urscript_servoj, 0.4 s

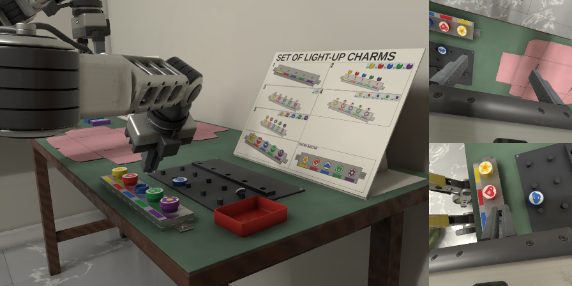R joints 82 68 -87 106 -60 63 -61, 418 -191 849, 0 64 -77, 100 0 0, 7. L joints 119 24 -92 94 -63 98 -109, 403 61 1021, 0 0 -100, 0 100 0, 110. Torso joints 293. Base. Camera 123 -877 1051, 53 82 -22, 84 -55 -3
servoj([1.4248, 1.1805, -1.5175, 1.8571, -1.0524, 1.1000, -1.0578]) # right
rq_move(239) # right
servoj([2.0779, 0.4189, -1.6090, 1.6404, -1.0945, 1.7035, -1.8972]) # left
rq_move(0) # left
set_torso([0.293])
set_base([0.000, 0.000, 0.0000])

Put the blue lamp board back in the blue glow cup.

servoj([1.3775, 1.2251, -1.5319, 1.9248, -1.0782, 1.0469, -1.0655]) # right
rq_move(241) # right
